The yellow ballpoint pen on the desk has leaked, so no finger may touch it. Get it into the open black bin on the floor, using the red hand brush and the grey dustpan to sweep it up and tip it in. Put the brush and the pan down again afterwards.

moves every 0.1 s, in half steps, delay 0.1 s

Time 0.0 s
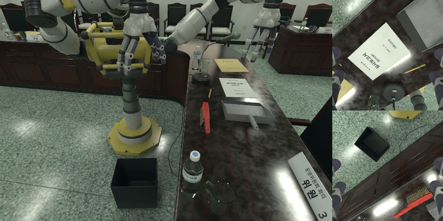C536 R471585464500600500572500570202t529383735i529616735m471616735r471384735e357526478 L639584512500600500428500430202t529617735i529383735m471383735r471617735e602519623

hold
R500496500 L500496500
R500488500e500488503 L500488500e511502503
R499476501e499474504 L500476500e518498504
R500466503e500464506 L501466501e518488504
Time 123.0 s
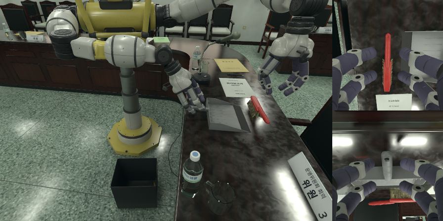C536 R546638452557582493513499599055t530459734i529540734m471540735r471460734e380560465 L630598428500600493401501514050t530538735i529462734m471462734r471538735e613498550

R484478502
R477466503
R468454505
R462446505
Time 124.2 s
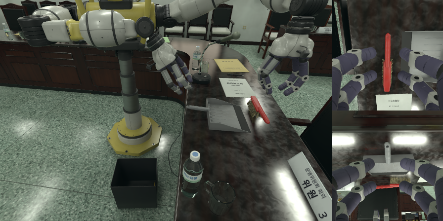C536 R525608454557582492513500599055t530459734i529540734m471540735r471460734e359543458 L630598428500600493401501514050t530538735i529462734m471462734r471538735e613498550

R500500500
hold
hold
hold
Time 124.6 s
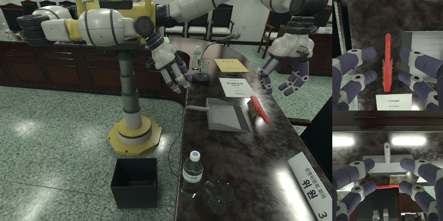C536 R524607454557582493513499599055t530459734i529540734m471540735r471460734e358543458 L630598428500600493401501514050t530538735i529462734m471462734r471538735e613498550

hold
hold
hold
hold
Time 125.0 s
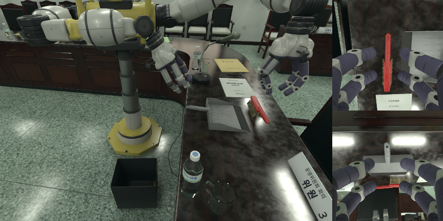C536 R524607454557582493513499599055t530459734i529540734m471540735r471460734e358543458 L630598428500600493401501514050t530538735i529462734m471462734r471538735e613498550

hold
hold
hold
hold
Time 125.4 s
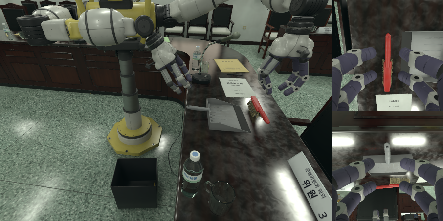C536 R524607454557582493513499599055t530459734i529540734m471540735r471460734e358543458 L630598428500600493401501514050t530538735i529462734m471462734r471538735e613498550

done
